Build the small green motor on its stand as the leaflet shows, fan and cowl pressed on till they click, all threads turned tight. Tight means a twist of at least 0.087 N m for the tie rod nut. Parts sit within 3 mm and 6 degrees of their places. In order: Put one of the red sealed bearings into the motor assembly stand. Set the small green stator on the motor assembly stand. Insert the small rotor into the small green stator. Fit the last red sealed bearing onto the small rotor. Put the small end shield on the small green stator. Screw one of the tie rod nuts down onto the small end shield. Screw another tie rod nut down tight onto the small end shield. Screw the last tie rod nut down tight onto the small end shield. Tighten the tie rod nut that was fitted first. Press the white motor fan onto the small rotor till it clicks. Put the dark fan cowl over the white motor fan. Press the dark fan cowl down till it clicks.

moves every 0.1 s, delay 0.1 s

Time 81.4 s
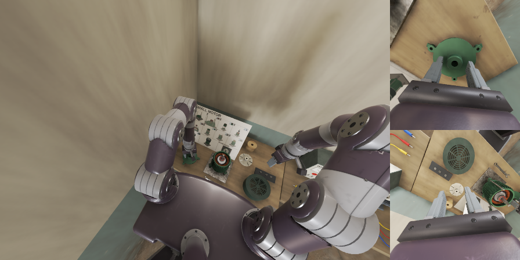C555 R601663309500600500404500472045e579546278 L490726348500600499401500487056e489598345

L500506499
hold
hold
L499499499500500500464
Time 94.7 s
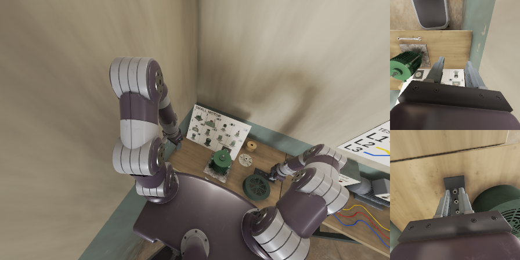C555 R630730309500600500457500410020e610607292 L471664337500600500422500562051e469542311

R500508500
hold
hold
R499499499501500500479
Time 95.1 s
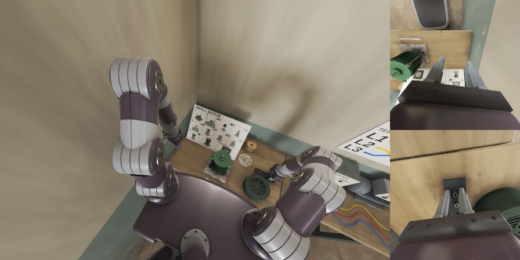C555 R630733309500600500458500409020e610611292 L471664337500600500422500562051e469542311

R499499499
hold
hold
L499499500
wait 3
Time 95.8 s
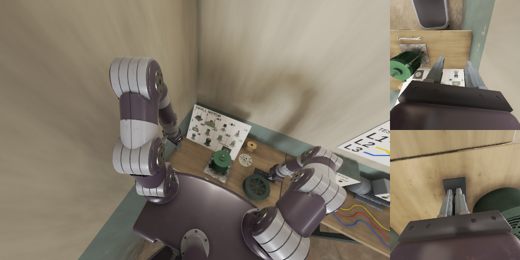C555 R630733309500600500458500409009e610611292 L471664337500600500422500562051e469542311

R499493500
R499485500
R495474500499498500500
R490466502499494500500
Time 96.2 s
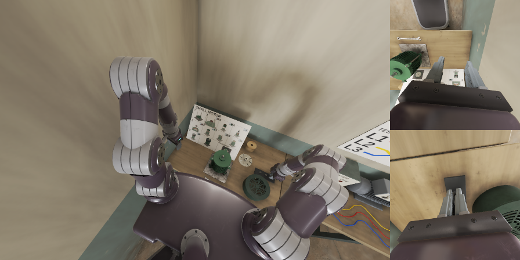C555 R629729309500600501458500409009e610608292 L471664337500600500422500562051e469542311

R481466507500488500500
R471471511500483500500
R461473515500477500500
R454472518500472501500
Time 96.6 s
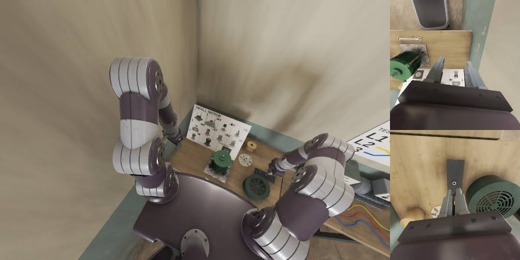C555 R620715313501600501477501403009e604594295 L471664337500600500422499562051e469542311

R450471519499469501500
R449471519499469501500
R449471519500469501500
R449471519500469501500
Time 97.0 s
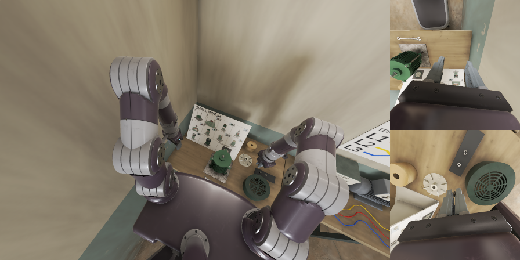C555 R599703322501600500523500403009e589581300 L471664337500600500422500562051e469542311

R450471518500469501500
R450471519500468501500
R450471520500469501500
R450471519499469501500
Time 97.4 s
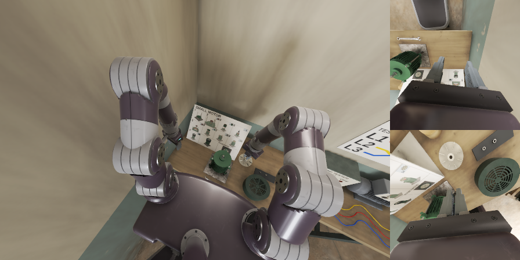C555 R578690331501600500565500424009e572570302 L471664337500600500422500562051e469542311

R452472518499470501500
R455474517500472501500
R463480514500477501500
R472488510500482501500
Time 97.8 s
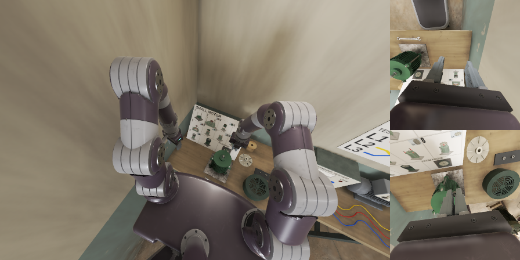C555 R558679339501600500591499458009e557563301 L472664337500600500422500562051e470542311

R481501507500488501500
R488511505500492501500
R494515502
R498514500501499500500
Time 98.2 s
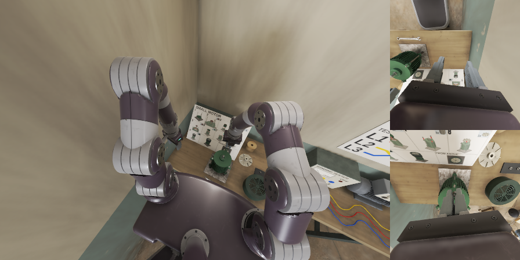C555 R551681342500600499597500474009e552565303 L472664337500600500422500562051e470542311

R499510499
R500506498
hold
hold
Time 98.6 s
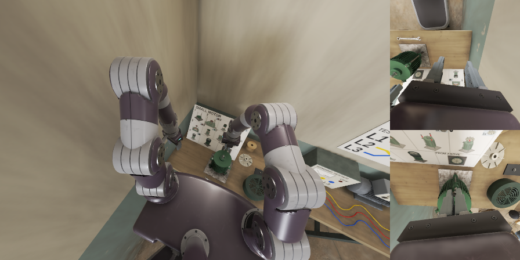C555 R550685342500600500597500474009e551568305 L471664337500600500422500562051e470542311

hold
hold
hold
R501499498
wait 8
R501500498
R501502498
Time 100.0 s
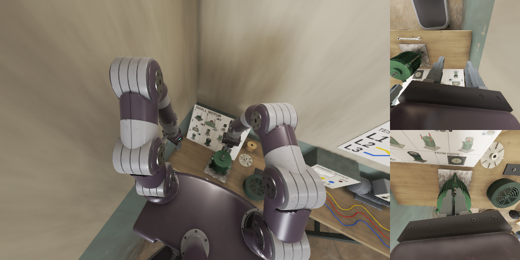C555 R550685342500600500597500474009e551568305 L471664337500600500422500562051e470542311

R500504498
R500504498
R500504498
R501504498
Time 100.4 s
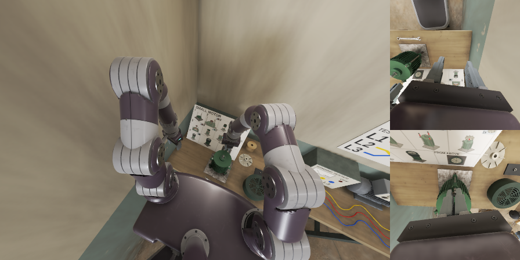C555 R550686342500600500597500474009e551569305 L471664337500600500422500562051e470542311

R501504499
R500504499
R500504499
R500504499
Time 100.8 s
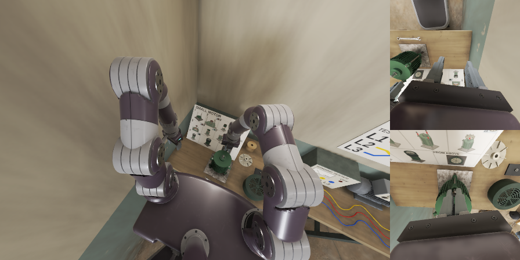C555 R551689342500600500597500474009e551571306 L471664337500600500422500562051e470542311

R500504499
R500503498
R501502498
hold
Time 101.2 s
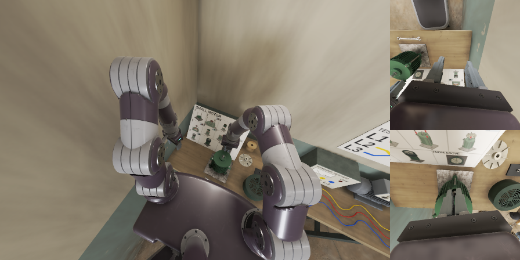C555 R550691341500600500597500474009e551572307 L471664337500600500422500562051e470542311

hold
hold
R501501499500524500504
R501501499500548500500
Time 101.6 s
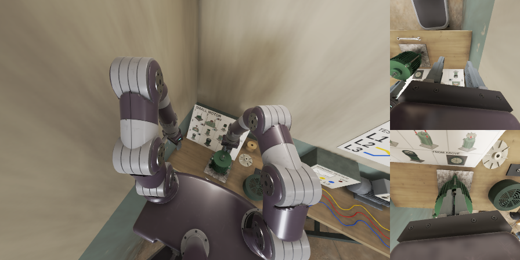C555 R551691342500600500595500469009e552572307 L472664337500600500422500562051e470542311

R501501499500556500500
R501501499500557500500
R501501499500557500500
R501501498500558500500
